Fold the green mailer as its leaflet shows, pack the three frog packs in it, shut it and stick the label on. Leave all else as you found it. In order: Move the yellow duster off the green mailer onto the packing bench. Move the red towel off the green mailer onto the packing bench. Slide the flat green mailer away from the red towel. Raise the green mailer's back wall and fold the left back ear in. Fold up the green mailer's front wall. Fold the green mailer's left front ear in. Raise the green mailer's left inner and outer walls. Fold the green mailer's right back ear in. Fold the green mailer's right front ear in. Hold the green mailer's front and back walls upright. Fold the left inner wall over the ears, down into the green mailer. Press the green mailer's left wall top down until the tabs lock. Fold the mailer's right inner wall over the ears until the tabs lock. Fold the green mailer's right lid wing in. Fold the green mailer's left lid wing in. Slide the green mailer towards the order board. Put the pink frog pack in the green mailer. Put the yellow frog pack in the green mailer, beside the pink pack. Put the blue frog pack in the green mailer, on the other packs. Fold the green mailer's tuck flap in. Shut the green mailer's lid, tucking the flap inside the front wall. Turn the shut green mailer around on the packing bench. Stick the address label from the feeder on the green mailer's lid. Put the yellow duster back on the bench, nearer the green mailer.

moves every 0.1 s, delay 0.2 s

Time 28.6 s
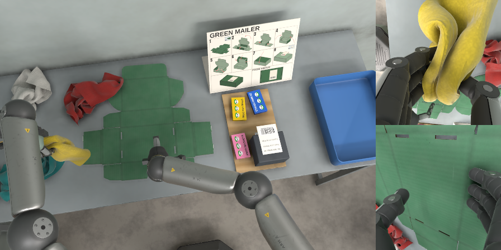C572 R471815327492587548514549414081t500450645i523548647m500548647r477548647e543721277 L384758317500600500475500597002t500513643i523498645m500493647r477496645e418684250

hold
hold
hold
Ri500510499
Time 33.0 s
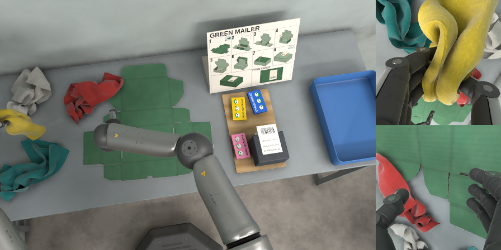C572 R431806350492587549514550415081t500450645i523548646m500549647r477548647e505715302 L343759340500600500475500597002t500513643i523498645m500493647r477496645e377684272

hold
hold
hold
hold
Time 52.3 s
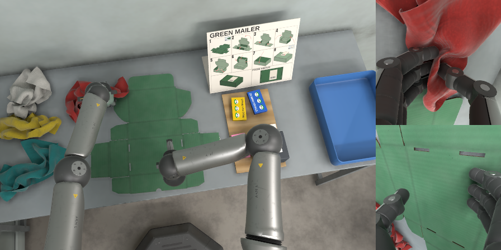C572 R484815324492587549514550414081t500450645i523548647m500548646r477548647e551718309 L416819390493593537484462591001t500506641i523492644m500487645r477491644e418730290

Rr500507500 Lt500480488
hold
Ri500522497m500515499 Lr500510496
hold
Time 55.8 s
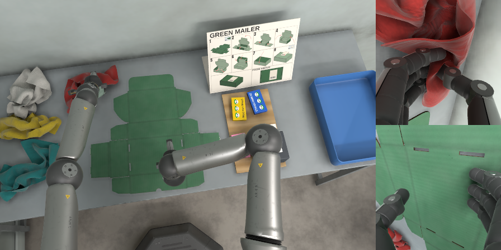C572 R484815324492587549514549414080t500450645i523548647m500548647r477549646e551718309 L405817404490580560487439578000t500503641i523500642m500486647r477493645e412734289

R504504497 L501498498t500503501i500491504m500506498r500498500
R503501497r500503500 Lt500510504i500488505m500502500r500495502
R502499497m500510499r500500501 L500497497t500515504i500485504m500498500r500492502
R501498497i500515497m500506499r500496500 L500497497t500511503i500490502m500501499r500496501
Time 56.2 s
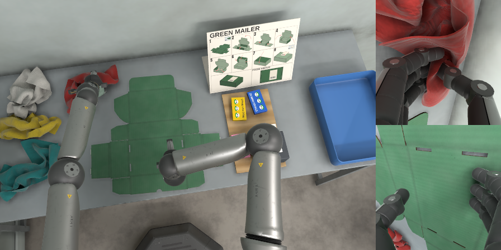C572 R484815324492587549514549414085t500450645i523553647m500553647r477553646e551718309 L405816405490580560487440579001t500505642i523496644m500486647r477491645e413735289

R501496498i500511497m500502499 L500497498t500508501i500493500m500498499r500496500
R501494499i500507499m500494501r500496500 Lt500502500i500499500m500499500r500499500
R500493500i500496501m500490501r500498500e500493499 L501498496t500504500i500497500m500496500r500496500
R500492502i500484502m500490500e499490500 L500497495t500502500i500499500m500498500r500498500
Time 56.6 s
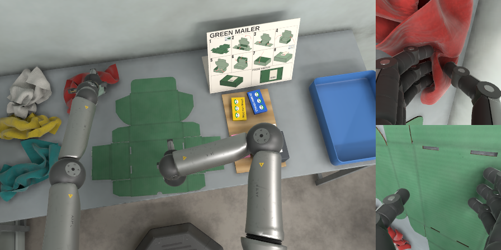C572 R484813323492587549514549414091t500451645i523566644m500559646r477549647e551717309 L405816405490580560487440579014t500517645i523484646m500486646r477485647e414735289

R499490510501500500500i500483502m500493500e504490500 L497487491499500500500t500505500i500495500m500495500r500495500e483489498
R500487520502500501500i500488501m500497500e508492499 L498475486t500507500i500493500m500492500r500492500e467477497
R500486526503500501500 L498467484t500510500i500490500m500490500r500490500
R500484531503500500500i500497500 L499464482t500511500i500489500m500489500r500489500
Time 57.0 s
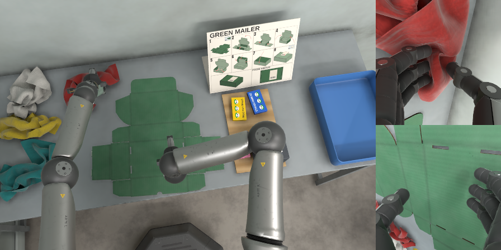C572 R484809327492586550514551415081t500450645i523552646m500549646r477548647e552713309 L404812404490580559487440579021t500521645i523481646m500481646r477482647e410732289

R500483535503500500500 L497463481499500499500t500501500i500499500m500499500r500499500
R499486537503500501500 L490473482498500499500t500501500i500499500m500499500r500499500
R498490537 L482485484t500503500i500497500m500497500r500497500
R498491537502500501500 L479491485t500508500i500492500m500493500r500493500
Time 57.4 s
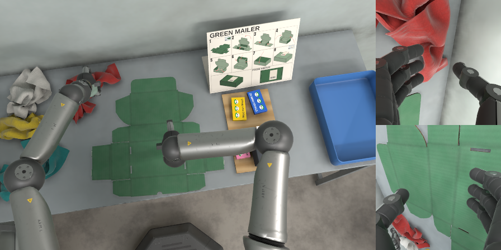C572 R484803342491584554514554417081t500450645i523548646m500548646r477548647e556709308 L403797396490580559487440579038t500529645i523473646m500473647r477473647e392718285

R498491537e498497500 L479491486499500500500t500510500i500490500m500490500r500490500
R499491536502500500500 L479491486t500512500i500489500m500489500r500489500
R499491532502499500500 L481491487499500500500t500512500i500489500m500488500r500488500
R499495518 L489495491t500512500i500488500m500488500r500488500
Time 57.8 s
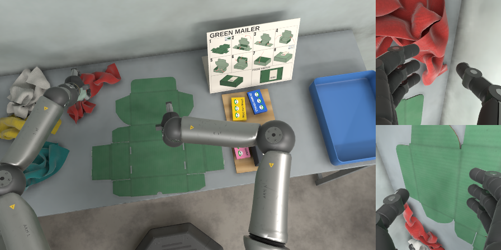C572 R483800356491583555513556418081t500450645i523548646m500548646r477548647e557708308 L395794391490581558487442580049t500534645i523467646m500467647r477467647e382713280

R500498505501500501500 Li500492500m500492500
hold
hold
hold
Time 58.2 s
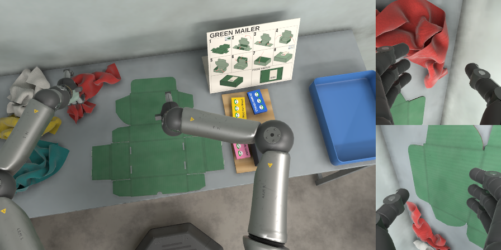C572 R482798366490582557513557419081t500450645i523548646m500548646r477548647e556708308 L390792387490582557487442581077t500547645i523453647m500453647r477453647e377712277

hold
R500500498 L500499500
R500500498
R500500498
hold
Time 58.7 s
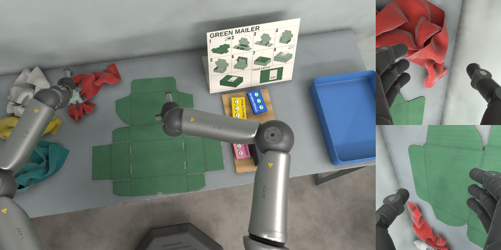C572 R482798365490582557513558419081t500450645i523548646m500548646r477548647e556708308 L390792388490582557487442581079t500549645i523453647m500452647r477452647e377712277

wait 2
R500496499e497498501 L500496499e504498503
R500490499e497491501 L500489499e504491503
R501482499e497484501 L501481499e504484502
R501479499e498482500 L501479498e503482502
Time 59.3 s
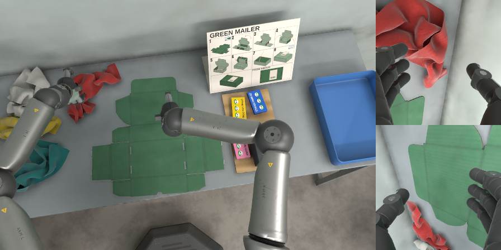C572 R482797365490582557513558419081t500450645i523548646m500548646r477548647e556707308 L389791388490582557487442581079t500549645i523453647m500452647r477452647e377711277

R501482499e498484501 L501482498e504485503
R501489499 L500489498e504491503
L500497499
hold
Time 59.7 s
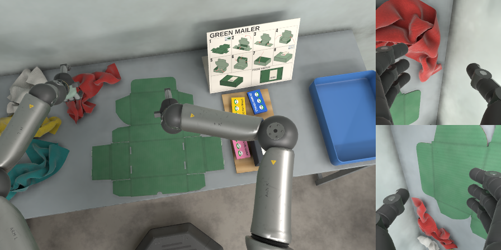C572 R482789365490582557513558419081t500450645i523548646m500548646r477548647e556699308 L390783388490582557487442581079t500549645i523453647m500452647r477452647e378703277

hold
L501498498
hold
B497497500
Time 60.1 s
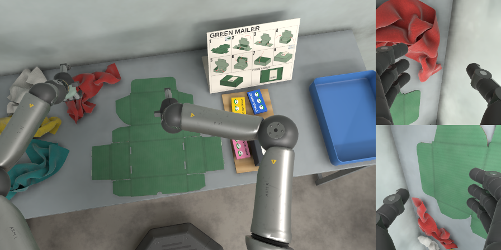C572 R482789365490582557513558419081t500450645i523548646m500548646r477548647e556699308 L390783388490582557487442581079t500549645i523453647m500452647r477452647e378702277

B490490500
B480480501
B470470501
B463463501
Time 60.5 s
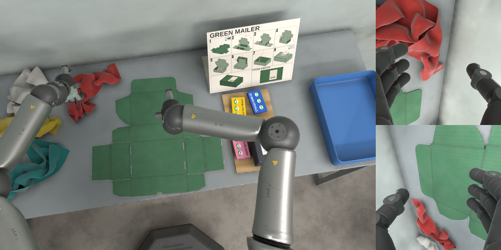C572 R484790364491582557514557419081t500450645i523548646m500548646r477548647e558699307 L392784386490582556486443581079t500549645i523453647m500452647r477452647e380702275

B459459500
B457458500
B458459501
B462463501
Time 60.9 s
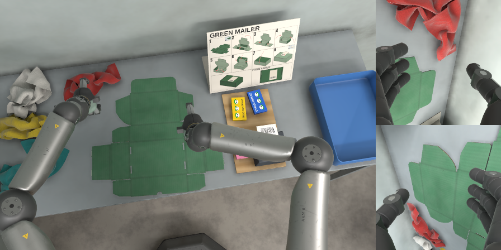C572 R504788349490582557513558420081t500450645i523548646m500548646r477548647e575699294 L412782371490582557487442580079t500549645i523453647m500452647r477452647e396702263

B469469501
B477477501
B487487500
hold
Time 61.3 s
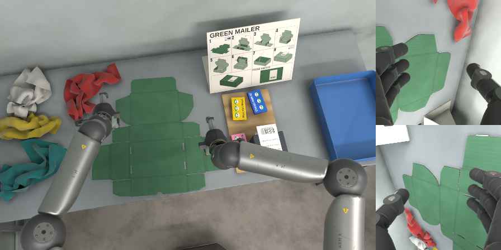C572 R520789337490582557514558420081t500450645i523548646m500548646r477548647e593699281 L427782360490582557486442580079t500549645i523453647m500452647r477452647e415702249

hold
hold
hold
hold
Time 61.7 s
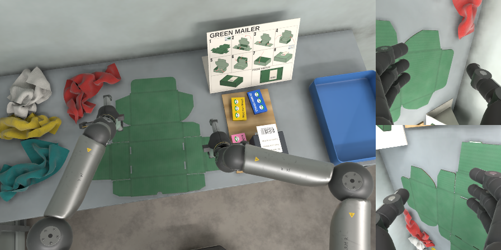C572 R523789335490582557514558419081t500450645i523548646m500548646r477548647e596699278 L430783358490582557486442581079t500549645i523453647m500452647r477452647e419703247

hold
hold
hold
hold
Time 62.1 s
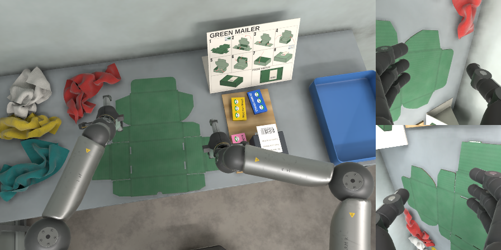C572 R523789335490582557514558420081t500450645i523548646m500548646r477548647e597699278 L430782357490582557486442580079t500549645i523453647m500452647r477452647e419702246

hold
R501504515500501500500 L489507494500501500500
R501510532500503500500 L477515489500503500500
R500514539500504500500 L470520488500504500500
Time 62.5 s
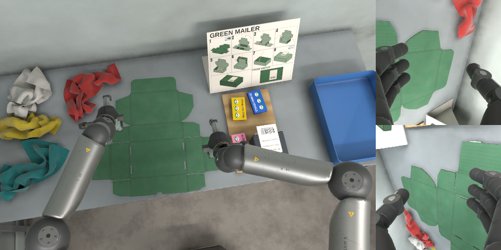C572 R523789335490582557514558419081t500450645i523548646m500548646r477548647e597699278 L430783357490582557486442581079t500549645i523453647m500452647r477452647e419702246

R500515540500504500500 L470522488500504500500
R501522537501503500500 L473529488500503500500
R501528531501502500500 L478533490500503500500
R502519518 L487522493
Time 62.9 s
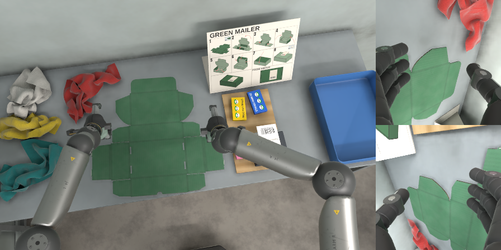C572 R523796353494582557509557418081t500450645i523548646m500548646r477548647e589705280 L417793353493582557491443581079t500549645i523453647m500452647r477452647e412706241

L496506497
hold
R501498498
R500499499500501500500
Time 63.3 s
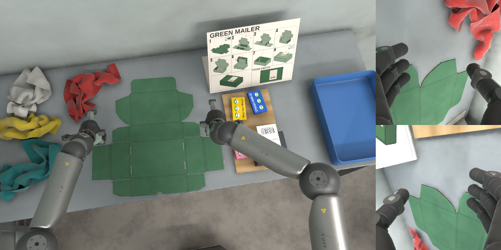C572 R523803360495582557508557418081t500450645i523548646m500548646r477548647e584711280 L412801351494582557492443582079t500549645i523453647m500452647r477452647e410712240

R500500499 L501500499
R500510499 L501510499
R500527499 L501526499
R499532498 L501532498
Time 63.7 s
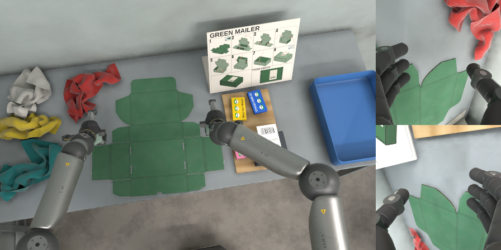C572 R523803360495582557508557418081t500450645i523548646m500548646r477548647e583711280 L412801351494582557492443582079t500549645i523453647m500452647r477452647e410712240

R500522498 L501523499
R501512498 L501512498
R502510498 L501508497
R502507498 L501506497
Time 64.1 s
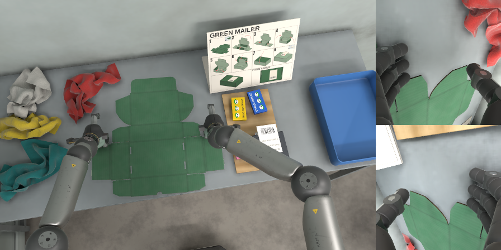C572 R522815360495582557508557418081t500450645i523548646m500548646r477548647e580718280 L412813351494582557492443582079t500549645i523453647m500452647r477452647e412719241

hold
Rr500502500 Li500499500
Ri500503500m500503500r500503500 Li500498500m500498500
Lr500497500
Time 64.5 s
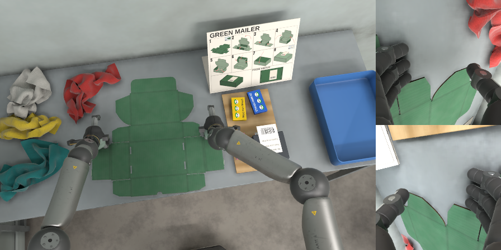C572 R522816359495582557508557418078t500450645i523546646m500546646r477546646e579720279 L412814350494582557492443582077t500549645i523453646m500454647r477454647e413720242

R502503495i500504500m500504500r500504500 L502502496m500497500
R502501488i500505501e506497500 L502501488i500497500r500496500
R503500482m500505501r500505501e508495501 L503501480m500496500
R504501479501499500500i500506501m500506501 L503501476i500496500r500495500e484495486
R504502479i500506500r500505500 L504501475500499500500m500495500e486494487
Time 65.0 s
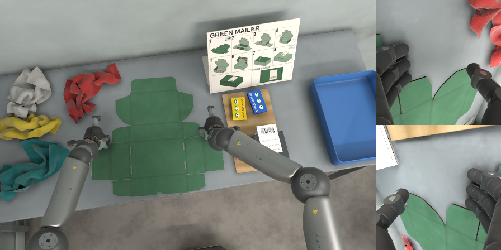C572 R522816358495582557508557418078t500450645i523545646m500546646r477546646e581719279 L413814349494582557492443582077t500549645i523454646m500454647r477454647e411719240

R504502480500499500500i500506500m500505500 L504501476i500496500r500494500
R504503481499498500500 L504502477500499500500
R504503483 L504502477500498500500m500496500
R505503483500499500500 L504502477
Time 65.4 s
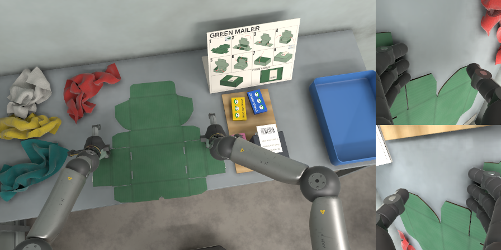C572 R523815350494581558508558419080t500450645i523547647m500547647r477547647e586717280 L414814339494582557491442581079t500549645i523452646m500452647r477453647e404716234

R504503483500499500500i500506499m500505499 L504502478500499500500
R504503483500498500500r500504499 L504502479
R504503483 L504502478499499500500
R504503483500499500500 L504502478499499500500r500495499
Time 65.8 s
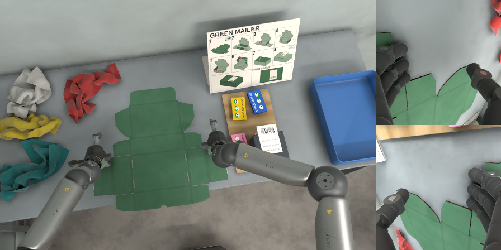C572 R524815343493582557510558419080t500450645i523547647m500548647r477548647e590716279 L415814331493582557490442581079t500549645i523452646m500452647r477453647e399715228

R504503483i500506500 L503502479500499500500
R504503483500499500500 L503502478500499500500
R504503483500498500500r500503500 L504502478500498500500
R504503482 L504502478
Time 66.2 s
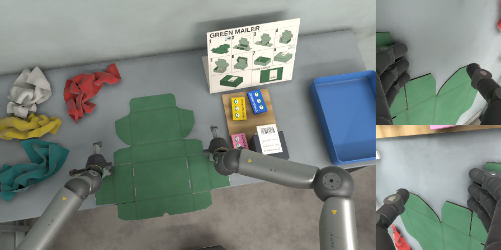C572 R525815338492582557511558419080t500450645i523548646m500548646r477549646e594715279 L416814323492582557488443581079t500549645i523452647m500452647r477452646e395715222

R505503483500499500500 L504502478
R504503486r500503501 L503502483
Rm500504500 L502502490500499501500r500497500
Rr500502501 Le501498503
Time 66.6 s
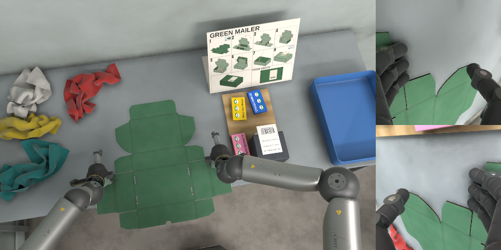C572 R527815331490582557513558420081t500450645i523548646m500548646r477549646e597715279 L418814314491582557487442581079t500549645i523452647m500452647r477451646e391714217

L501502498499500500500
Li500497501r500497501
hold
R500496500500499499500t500503500i500498500m500497500r500498499 L501495499
